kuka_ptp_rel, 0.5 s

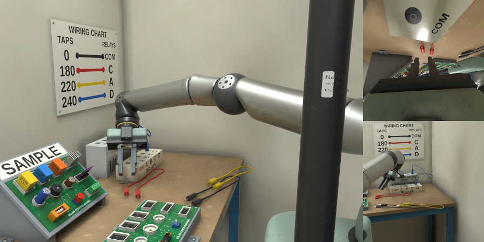R joints -53 76 43 34 -10 105 52, 221 595 58, -61 -28 -74, 42 -91 0, 22. Torso joints 456. Base. Camera -525 201 343, 94 30 -18, 30 -95 0

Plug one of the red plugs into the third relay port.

PTP_REL {A1 0.40, A2 -0.16, A3 -0.06, A4 1.70, A5 0.03, A6 -1.35, A7 -0.01}
